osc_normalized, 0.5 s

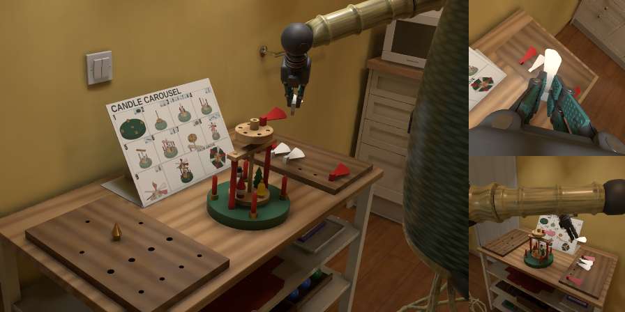R 582 -582 266, 10 -49 -86, -98 -20 0, 13. Base. Camera 143 893 752, 36 -84 -41, -91 -41 6

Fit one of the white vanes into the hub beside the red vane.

[0.307, 0.638, 0.213, -0.008, 0.004, 0.449, 1.00, 0.000, 0.000, 0.000]
